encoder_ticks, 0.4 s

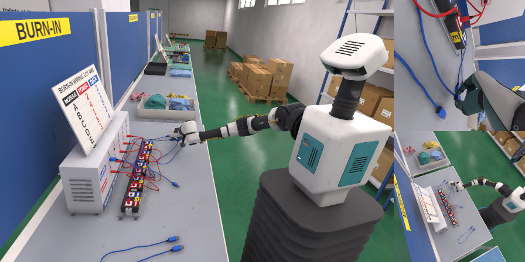R joints -7 59 64 7 -46 29, 294 -797 889, -35 -54 -77, 84 -55 0, 0, tips 10 35 124, 16 58 125, 7 44 65, -9 41 57, -21 41 52. Torso joints 401. Base. Camera 642 489 1619, -31 -84 -44, -95 31 8
1965,2717,2776,2129,1520,2377,0,10,35,124,16,58,125,7,44,65,-9,41,57,-21,41,52,401,0,0,2048

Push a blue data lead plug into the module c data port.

1913,2765,2927,2142,1406,2550,0,18,50,120,18,46,121,7,45,63,-10,42,56,-21,41,51,401,0,0,2048
